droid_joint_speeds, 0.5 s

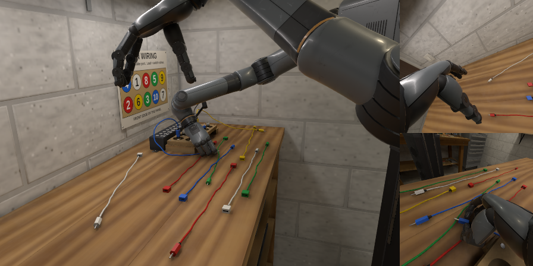R joints 35 55 -44 71 102 -97 -78, 449 -354 859, -42 -16 -89, -19 98 -9, 2, tips 18 32 107, 25 57 108, 6 44 74, -13 40 65. L joints 48 46 -28 119 43 -102 53, 586 152 1189, 0 0 -100, -100 0 0, 96, tips 17 13 122, 29 -106 123, 6 -107 125, -18 -107 121. Torso joints 743. Base. Camera 530 670 1226, -3 -96 -27, -100 4 -2

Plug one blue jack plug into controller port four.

[0.00, -0.01, 0.00, -0.01, 0.00, 0.00, -0.01, 0.99, 0.000, 0.000, 0.000, -0.002, -0.001, 0.001, 0.000, 0.000, -0.003, 0.000, 0.002, -0.003, 0.00, 0.00, 0.00, 0.00, 0.00, 0.00, 0.00, 0.00, 0.000, 0.000, 0.000, 0.000, 0.000, 0.000, 0.000, 0.000, 0.000, 0.000, 0.000, 0.000, 0.000, 0.000, 0.000, 0.000]
